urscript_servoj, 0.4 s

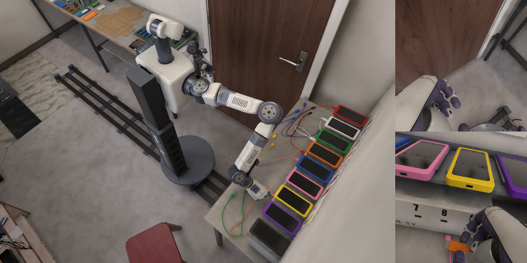R joints 104 70 115 106 -41 -77 -91, 9 -698 841, 45 -5 -89, -10 -99 0, 5, tips 18 32 106, 18 59 108, 7 44 65, -10 42 58, -21 41 53. L joints 15 27 -27 126 52 -96 54, 365 63 866, -51 -44 -74, -86 21 47, 14, tips 17 -26 106, 17 -67 108, 7 -43 74, -10 -40 66, -21 -39 60. Torso joints 690. Base. Camera -451 -867 2104, 31 45 -84, 72 -69 -10
servoj([1.8071, 1.2194, 2.0105, 1.8483, -0.7232, -1.3415, -1.5889]) # right
rq_move(242) # right
set_thumb([0.018, 0.032, 0.106]) # right
set_index([0.018, 0.059, 0.108]) # right
set_middle([0.007, 0.044, 0.065]) # right
set_ring([-0.010, 0.042, 0.058]) # right
set_little([-0.021, 0.041, 0.053]) # right
servoj([0.2560, 0.4762, -0.4764, 2.2020, 0.9046, -1.6751, 0.9487]) # left
rq_move(218) # left
set_thumb([0.017, -0.026, 0.106]) # left
set_index([0.017, -0.067, 0.108]) # left
set_middle([0.007, -0.043, 0.074]) # left
set_ring([-0.010, -0.040, 0.066]) # left
set_little([-0.021, -0.039, 0.060]) # left
set_torso([0.690])
set_base([0.000, 0.000, 0.0000])

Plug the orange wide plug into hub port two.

servoj([1.8510, 0.9423, 1.8708, 2.1072, -0.6760, -1.4289, -1.5096]) # right
rq_move(255) # right
set_thumb([0.018, 0.037, 0.104]) # right
set_index([0.019, 0.052, 0.104]) # right
set_middle([0.007, 0.044, 0.063]) # right
set_ring([-0.010, 0.043, 0.057]) # right
set_little([-0.021, 0.042, 0.052]) # right
servoj([0.2560, 0.4762, -0.4759, 2.2012, 0.9055, -1.6746, 0.9482]) # left
rq_move(216) # left
set_thumb([0.017, -0.026, 0.107]) # left
set_middle([0.007, -0.043, 0.075]) # left
set_little([-0.021, -0.039, 0.059]) # left
set_base([0.000, 0.000, -0.0002])
